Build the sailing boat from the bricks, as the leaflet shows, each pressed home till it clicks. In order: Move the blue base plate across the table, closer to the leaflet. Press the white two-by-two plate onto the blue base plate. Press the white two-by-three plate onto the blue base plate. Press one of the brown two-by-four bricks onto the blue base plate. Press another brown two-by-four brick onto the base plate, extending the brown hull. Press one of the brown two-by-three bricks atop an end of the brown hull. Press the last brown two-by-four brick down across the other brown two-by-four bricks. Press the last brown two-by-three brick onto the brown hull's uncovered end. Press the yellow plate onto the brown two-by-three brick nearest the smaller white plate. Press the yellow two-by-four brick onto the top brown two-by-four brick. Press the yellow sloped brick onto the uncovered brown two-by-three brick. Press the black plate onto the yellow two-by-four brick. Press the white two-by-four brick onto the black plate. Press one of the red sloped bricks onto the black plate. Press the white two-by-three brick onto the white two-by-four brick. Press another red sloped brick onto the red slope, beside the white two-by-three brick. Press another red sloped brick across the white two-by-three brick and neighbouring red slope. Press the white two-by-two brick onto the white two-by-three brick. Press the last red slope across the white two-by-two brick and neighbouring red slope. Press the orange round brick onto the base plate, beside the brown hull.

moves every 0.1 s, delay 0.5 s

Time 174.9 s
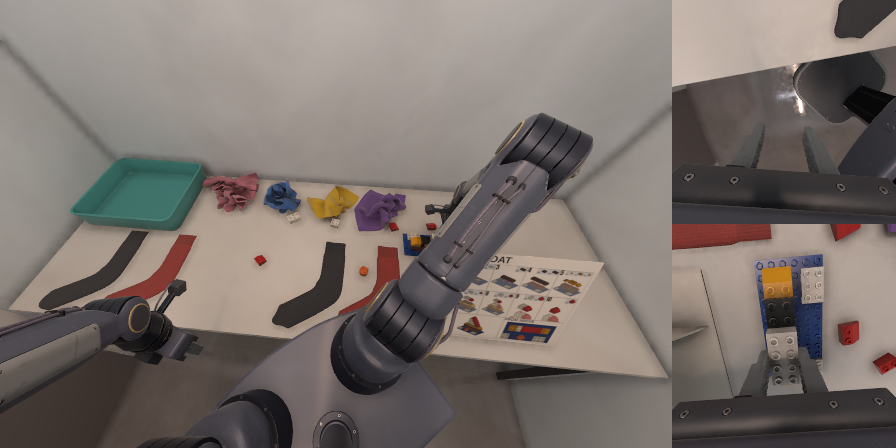C555 R594685361500600501509499600030e576560322 L415657272500600500594500465044e420534227 E467555

R500497499
R500490499
R500482501500502500500
R500479507500509500500
R502481516499518500500
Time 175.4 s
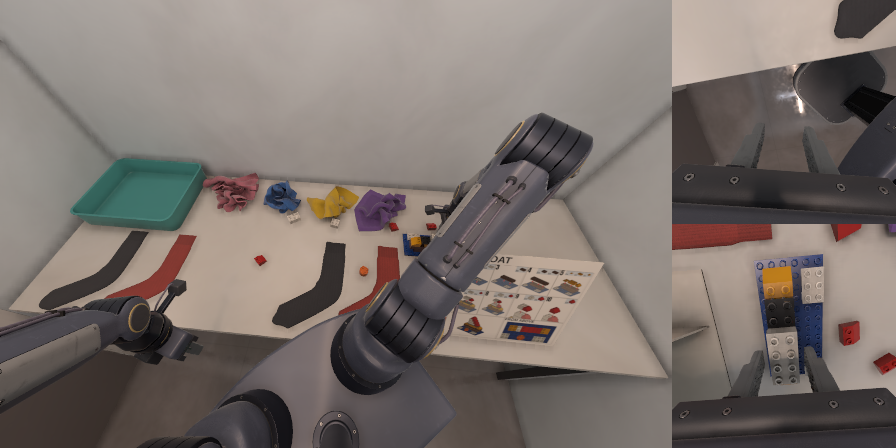C555 R594685361500600501509499600045e576560322 L415657272500600500594500465044e420534227 E467555

R504488526499530501500
R505496532500538501500
R504505535501541500500
R504512534500542500500
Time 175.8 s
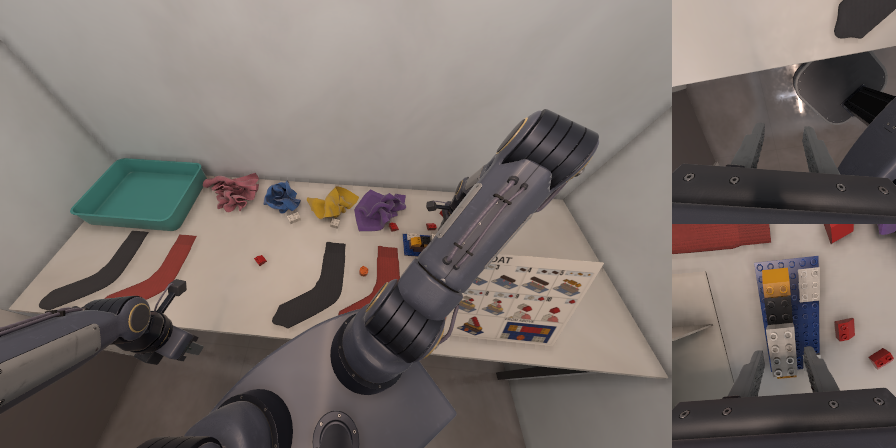C555 R594679362500600501514499599045e574557320 L415657272500600500594500465044e420534228 E467555

R504520528500542500500
R503527522500542499500
R502529513501538499500
R501526506501532500500
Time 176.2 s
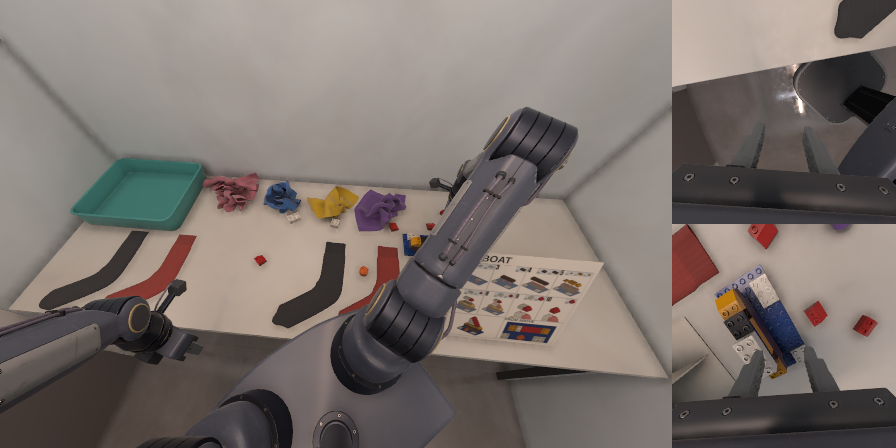C555 R596677376499600500562500578045e572561327 L415657272500600500594500465044e420534227 E467555

R500520502501524500500
R500513500501515500500
R500506499500507500500
hold
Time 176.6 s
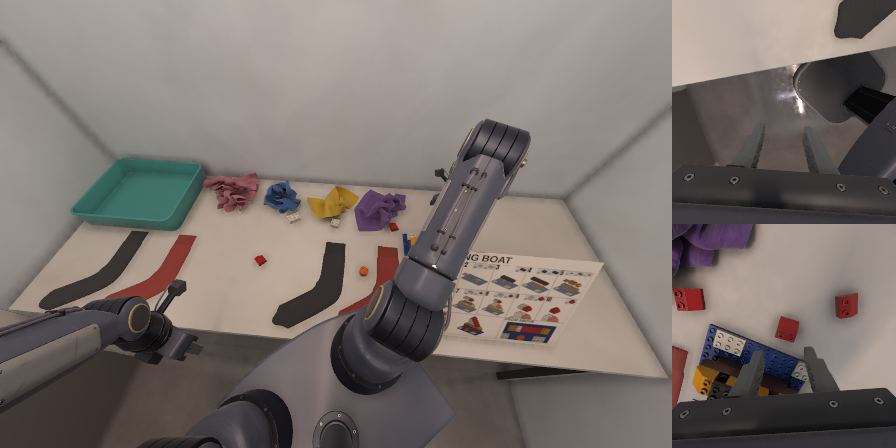C555 R597688386500600500596500529045e570573338 L415657272500600500594500465044e420534227 E467555

R499499499
hold
R500500499
R500508499
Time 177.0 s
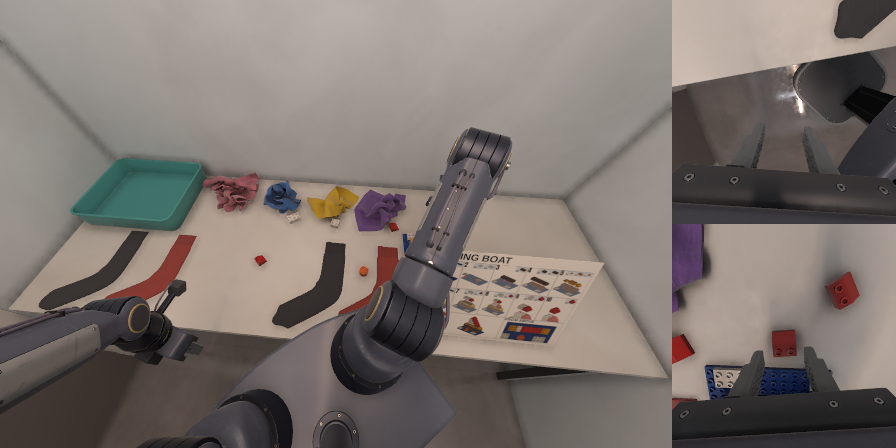C555 R598695387499600500600501503045e569578342 L415657272500600500594500465044e420534227 E467555

R499517499
R499519499
R500514499
R500507499500500500500
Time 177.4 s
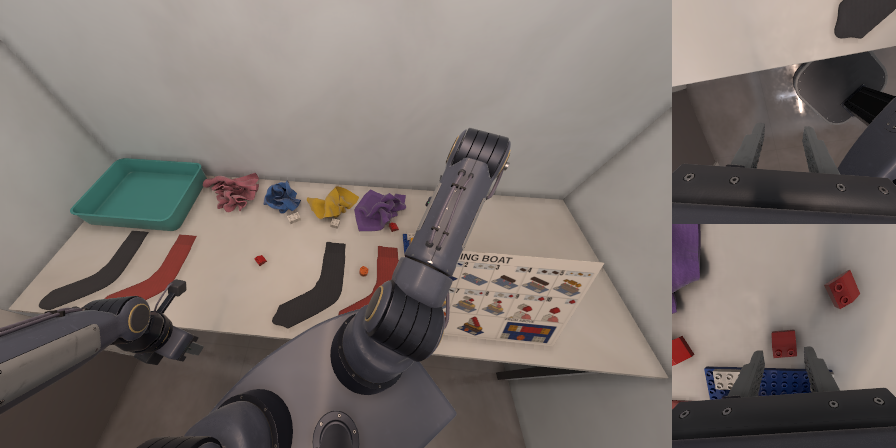C555 R598695387500600500600500503045e569578342 L415657272500600500594500465044e420534227 E467555

hold
hold
hold
R499498499500500500460
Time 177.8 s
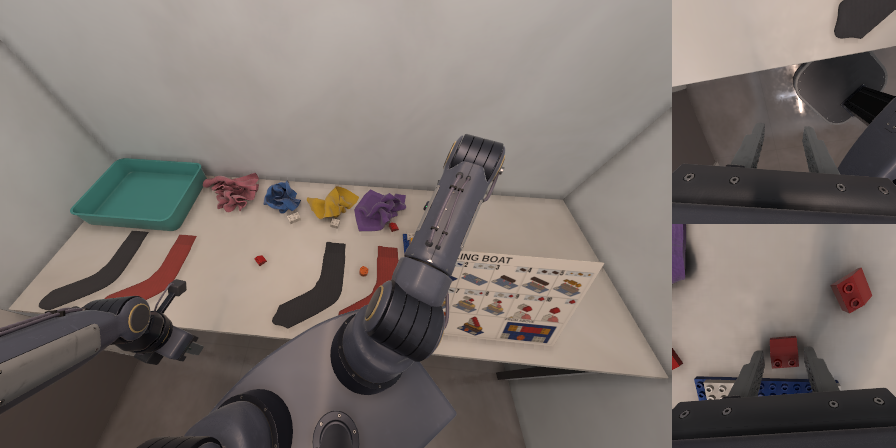C555 R598702387500600500600500503045e570584344 L415657272500600500594500465044e420534227 E467555

R499498499500500500460
R500499498500500500460
hold
R500499499500500500462
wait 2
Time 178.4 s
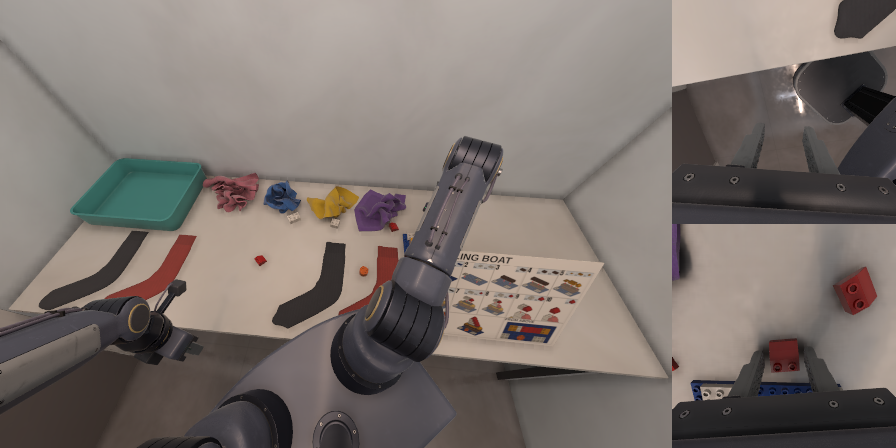C555 R597703387499600500600501503045e570584345 L415657272500600500594500465044e420534227 E467555

hold
R499493499
R499482499
R495474499500495500500
R487473498500487499500
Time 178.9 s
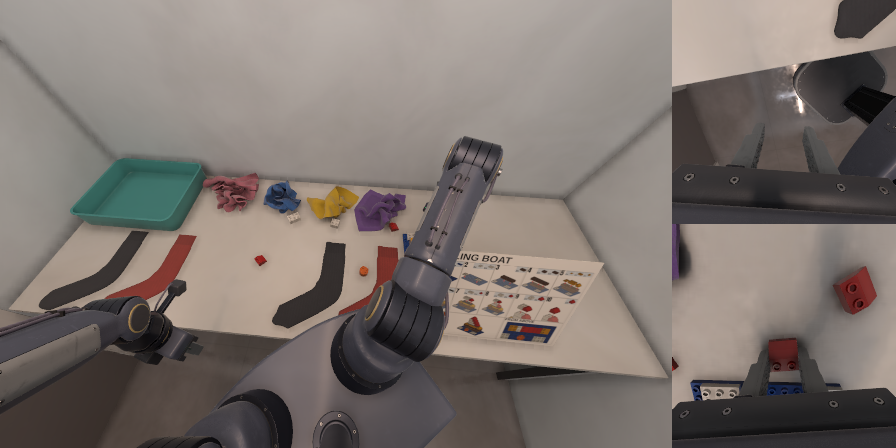C555 R598703387499600499600501503030e570584345 L415657272500600500594500465044e420534227 E467555

R479475495500476499500
R474476490500466500500
R473475484500459500500
R475476478500459500500
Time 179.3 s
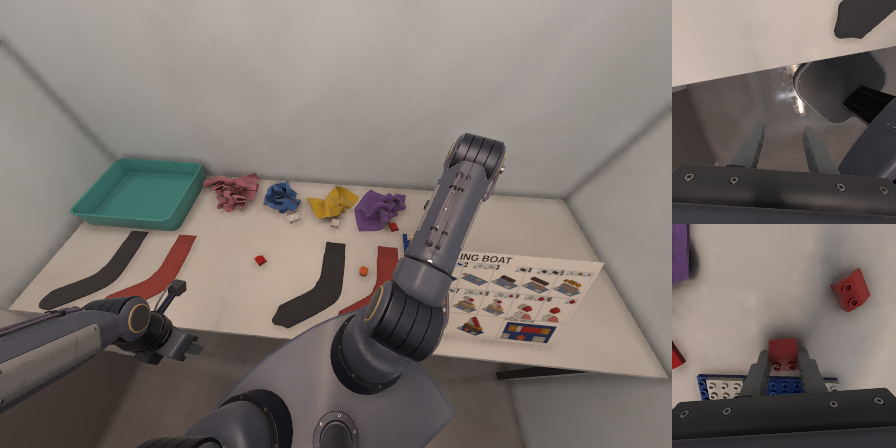C555 R597697387499600499600501506030e569579343 L415657272500600500594500465044e420534227 E467555

R479476472500458501500
R487479467500459501500
R495484466500461500500
R500490467499465500500
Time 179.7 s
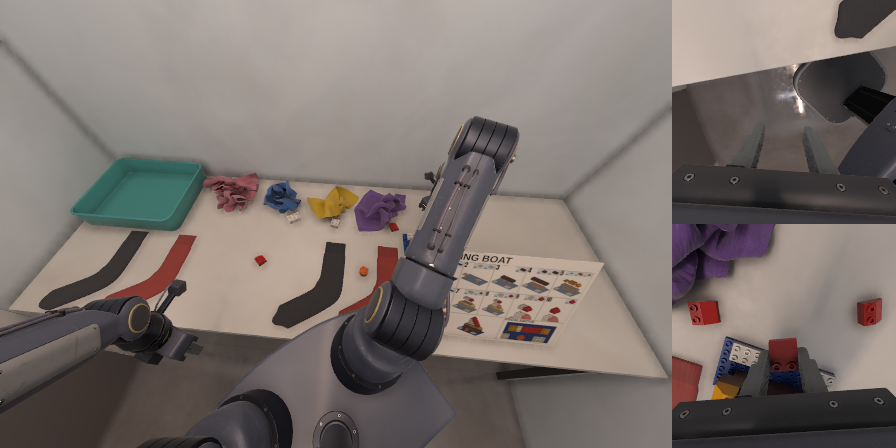C555 R587686383501600500586499550030e566567337 L415657272500600500594500465044e420534227 E467555

R504497474499472500500
R506503482500480500500
R505505490500488500500
hold
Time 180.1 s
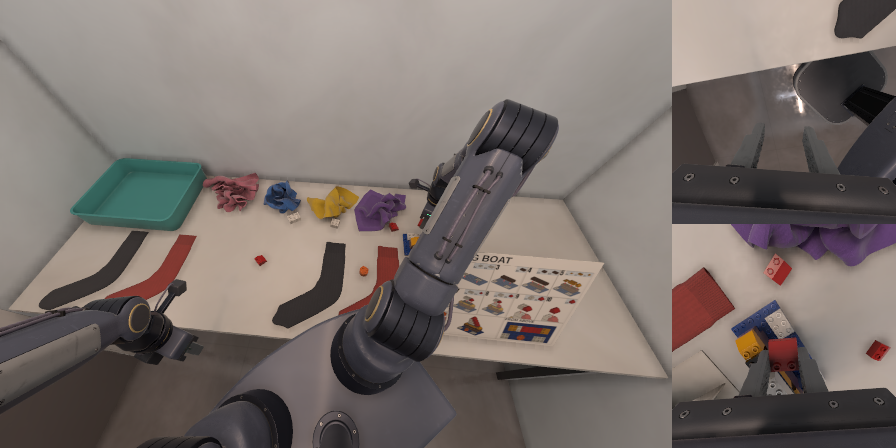C555 R580678370500600501540499591030e567556325 L415657272500600500594500465044e420534227 E467555

hold
R500499499
hold
hold
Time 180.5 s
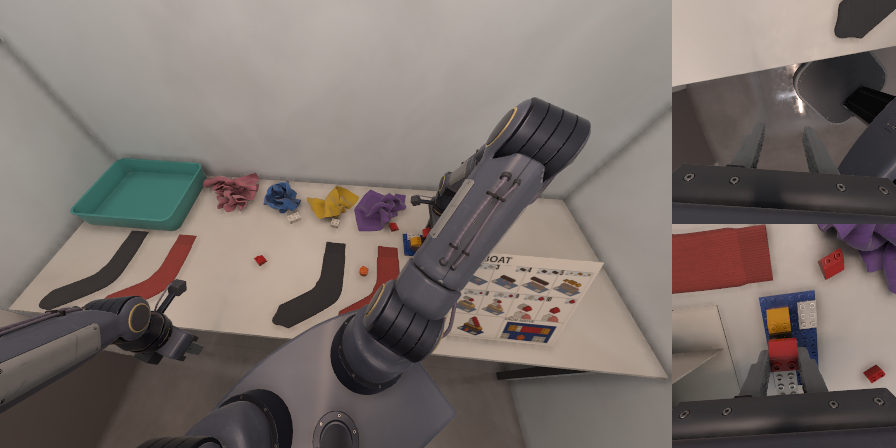C555 R582678362500600500509500600030e570554320 L415657272500600500594500465044e420534228 E467555

hold
R501499499
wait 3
R500507498
R500513498
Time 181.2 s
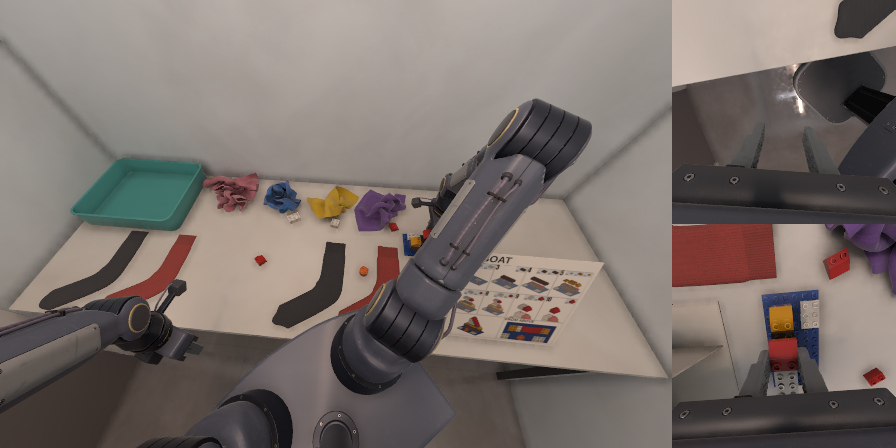C555 R583678362500600500509500600030e570554320 L415657272500600500594500465044e420534227 E467555

R501513498
R501508498
R501504499
R500502499
R500503499
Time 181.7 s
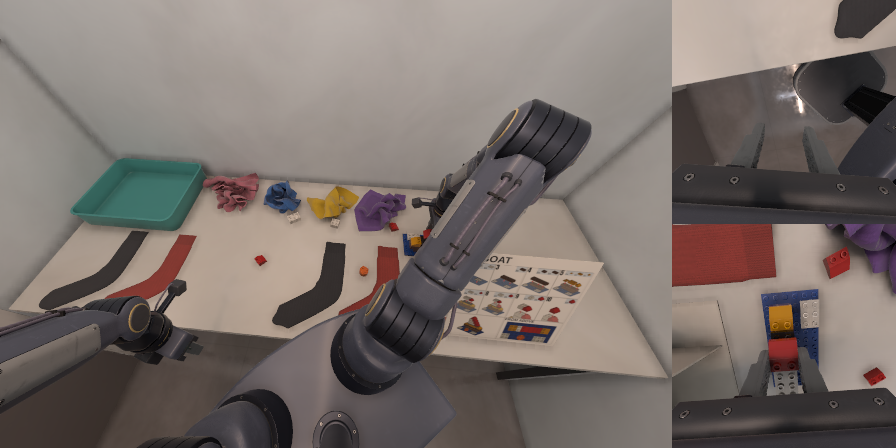C555 R583680362500600500509500600030e571556322 L415657272500600500594500465044e420534228 E467555

R500505499
R499507498
R499510498
R499509498
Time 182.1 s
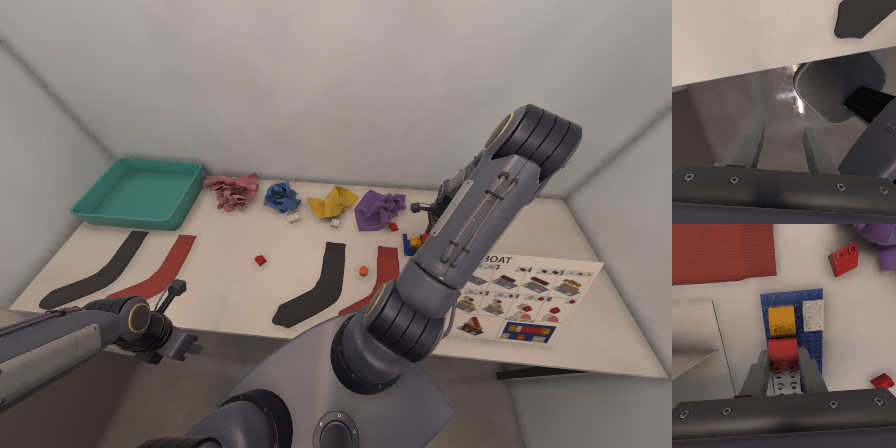C555 R583684362500600500509500600030e572558324 L415657272500600500594500465044e420534227 E467555

R499508498
R499504498
R500500499
R500499499
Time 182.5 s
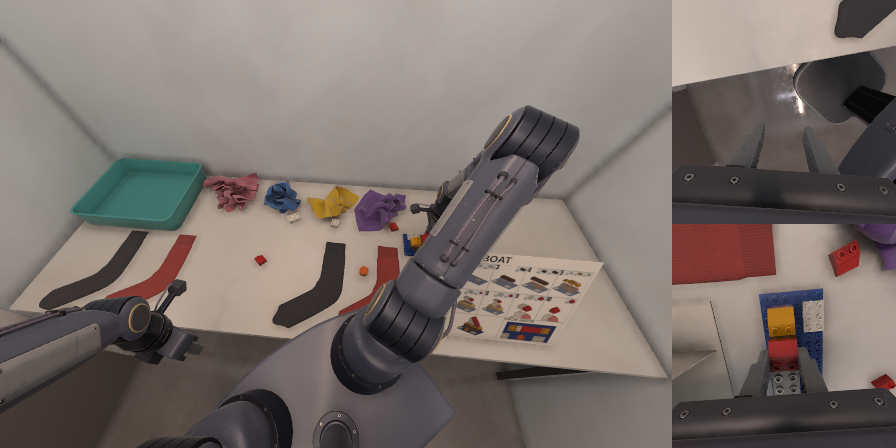C555 R583685362501600500509500600031e572559325 L415657272500600500594500465044e420534228 E467555

hold
hold
R499499498500500500513
hold
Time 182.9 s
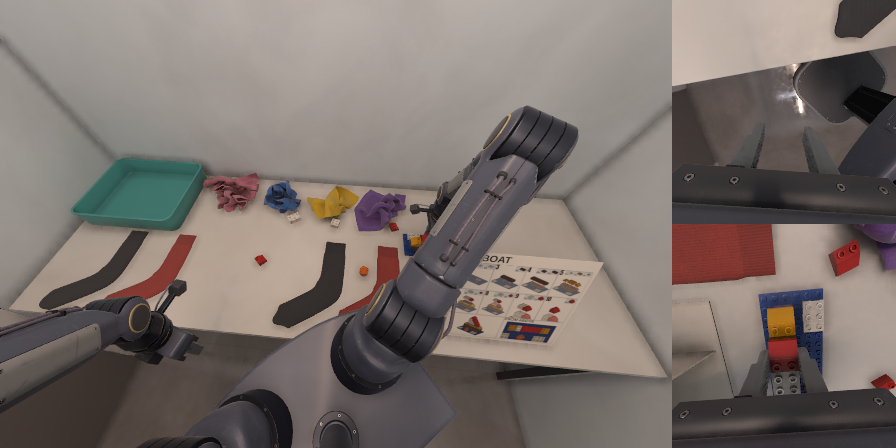C555 R583685362501600500509500600030e572559324 L415657272500600500594500465044e420534228 E467555

hold
hold
hold
hold
R500498499
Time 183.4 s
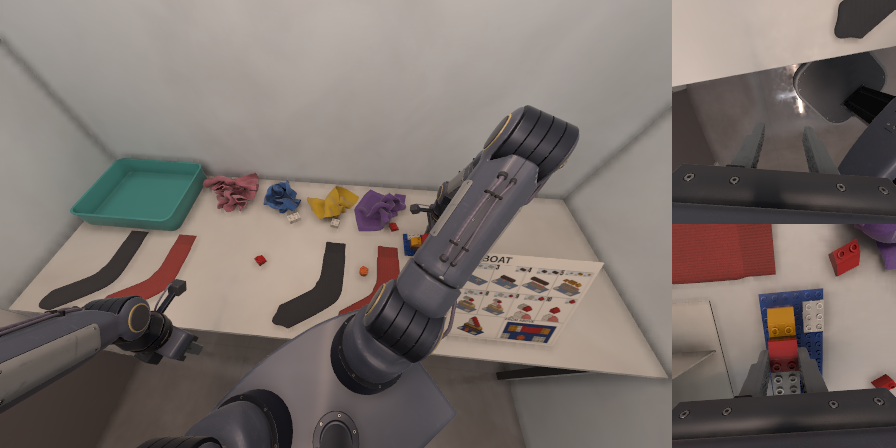C555 R583685362501600500509500600030e572558324 L415657272500600500594500465044e420534227 E467555

R500490499
R498480500
R488476502500498500500
R476476506500497500500
R462482510500495500500
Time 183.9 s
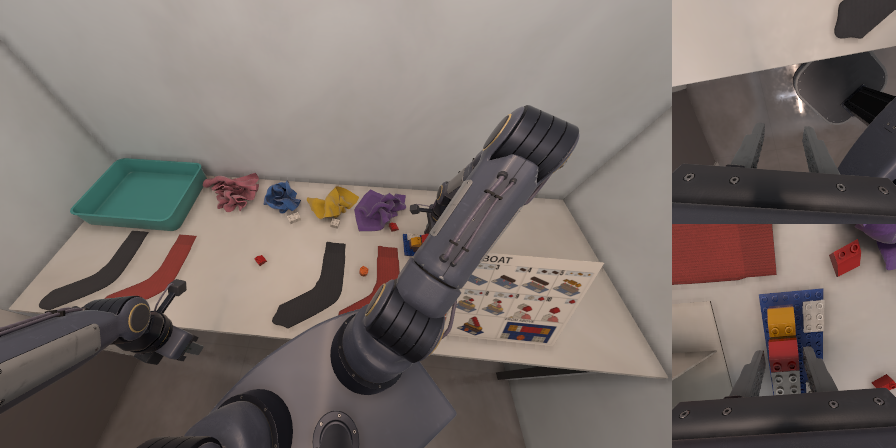C555 R583685361501600500509500600043e572558324 L415657272500600500594500465044e420534227 E467555

R454489512500494500500
R449494513500494500500
R449497513500494500500
R448500514500493501500
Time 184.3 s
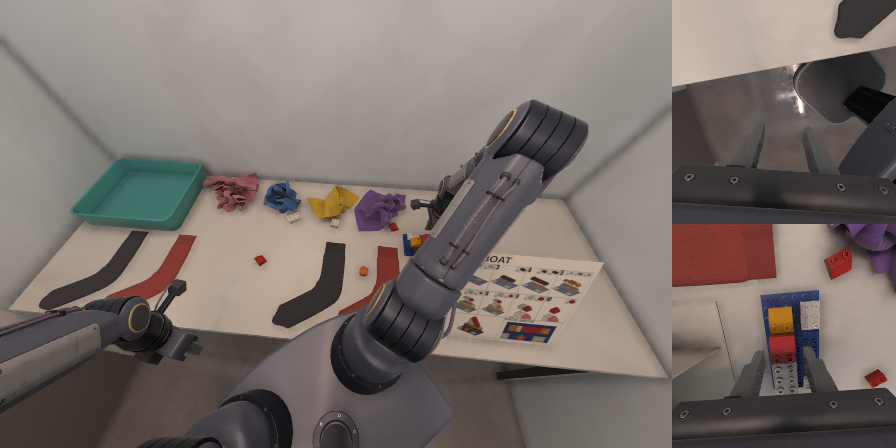C555 R579677363501600500507500600043e568552320 L415657272500600500594500465044e420534227 E467555

R449501514500493501500
R450502514500494500500
R449503513500494500500
R448504513500494500500
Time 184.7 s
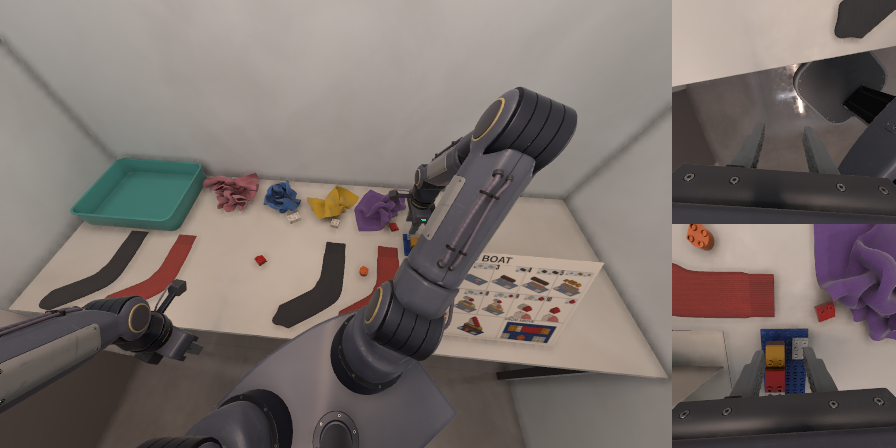C555 R559673369501600500499500600043e560551323 L415657272500600500594500465044e420534227 E467555

R450504513500493501500
R449505514500493501500
R450505514501494500500
R449506513501494500500
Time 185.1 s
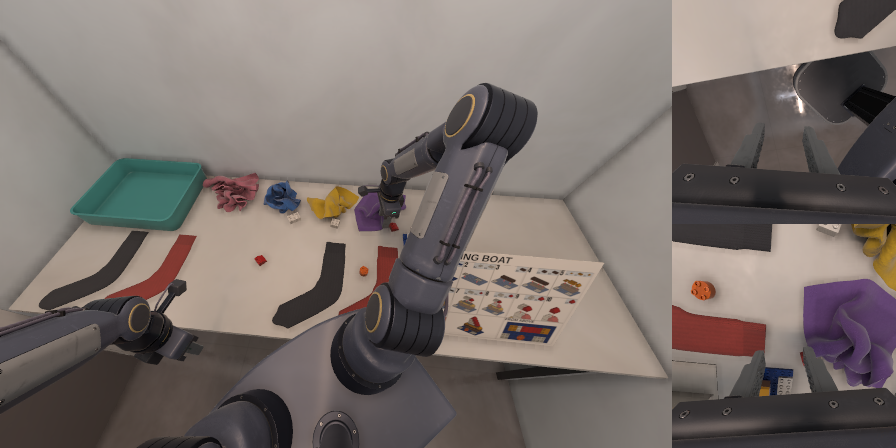C555 R537674375501600500489501599043e552554331 L415657272500600500594500465044e420534227 E467555

R450507513500494500500
R450508513500494501500
R449508514501493501500
R450509514501493500500
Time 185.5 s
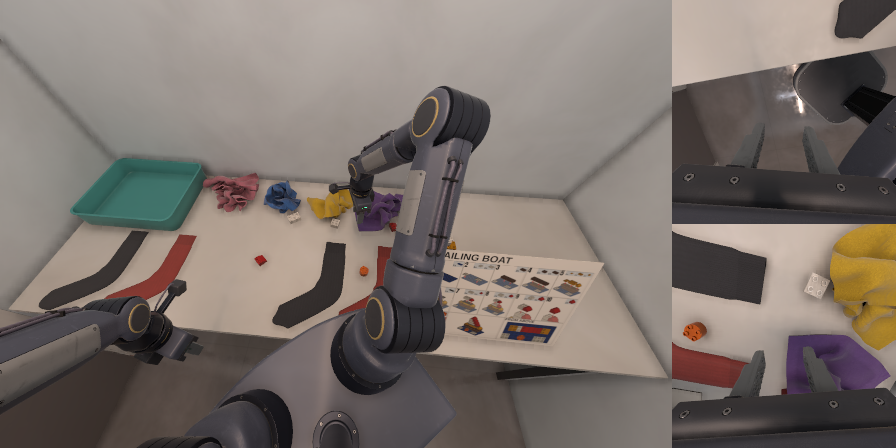C555 R515676382500600499479501598043e541559339 L415657272500600500594500465044e420534227 E467555

R450511513500493500500
R452513513500494501500
R452515513500494501500
R459517511501494500500
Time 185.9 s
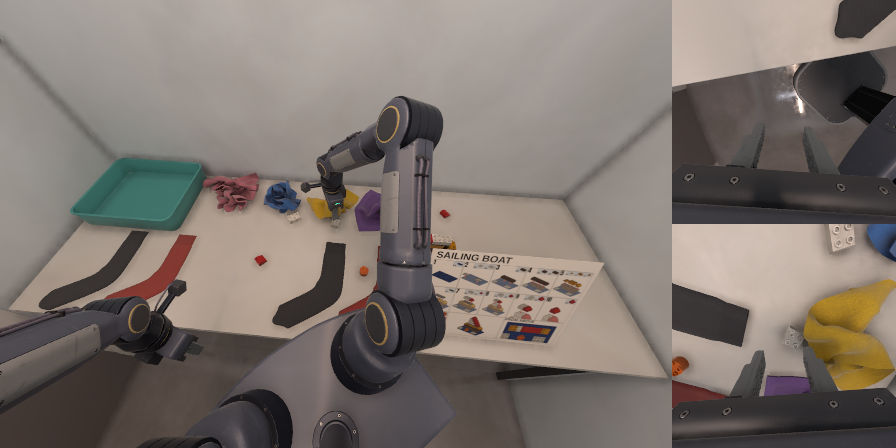C555 R493680388500600499470501595043e528568346 L416657272500600500594500465044e421534227 E467555

R467519508501495500500
R479517505501497501500
R489515503500498501500
R496508502
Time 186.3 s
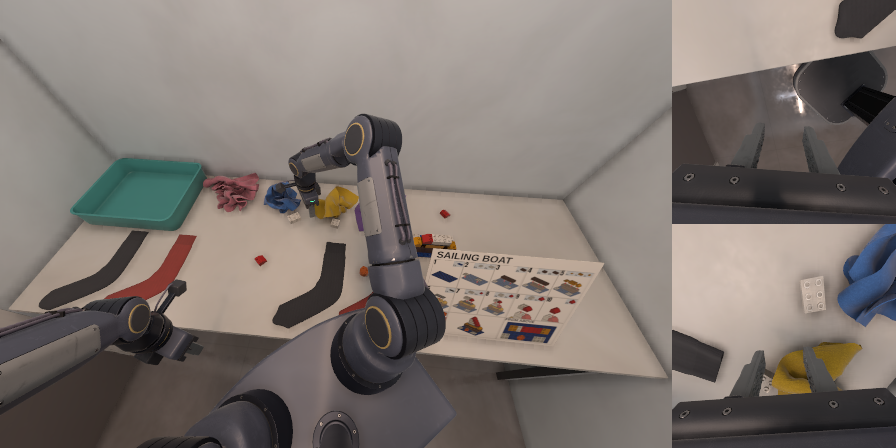C555 R471685394500600499460501592043e514581351 L416657272500600500594500465044e421534227 E467555

hold
R500499499501500500500
hold
hold
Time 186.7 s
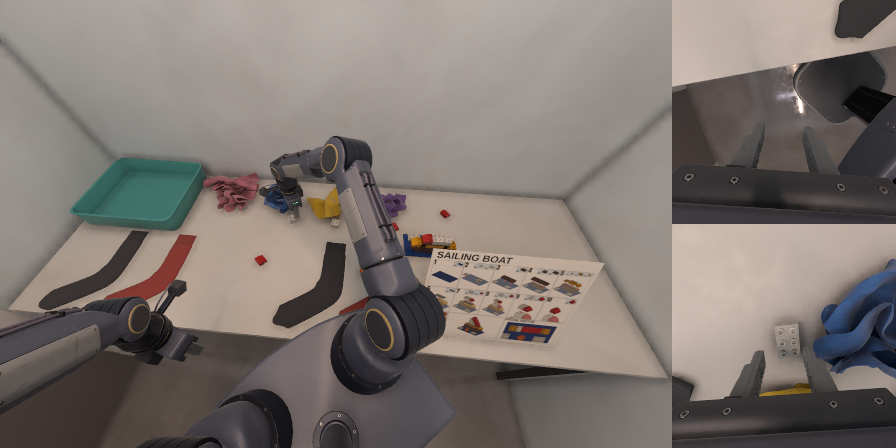C555 R458693398500600500454500589043e506591353 L416657272500600500594500465044e421534227 E467555

R502508499
R502516499
R502518499
R501513500501499500500
